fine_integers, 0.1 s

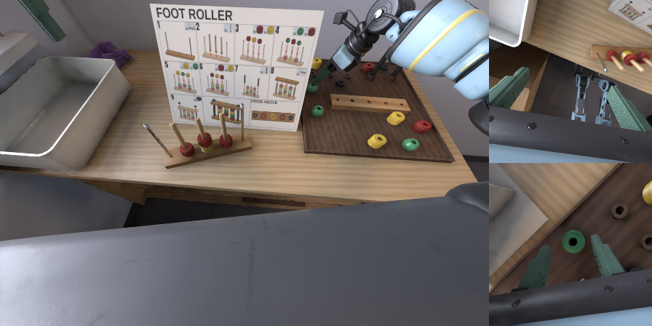R 703 -318 834, 28 32 -90, 75 -66 0, 56. L 498 295 1085, -9 0 -100, 0 -100 0, 110. Base. Head -6 63. Camera 204 -6 1203, 45 -4 -89, -10 -100 0
70283,-31832,83365,-26401,-11928,-5963,5565,49823,29496,108526,-31378,-12,1379,11000,0,0,0,-972,10983

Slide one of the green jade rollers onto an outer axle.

70642,-31605,82146,-26395,-11934,-5965,5565,49826,29502,108519,-31378,-12,1380,11000,-21,-10,0,-970,10981
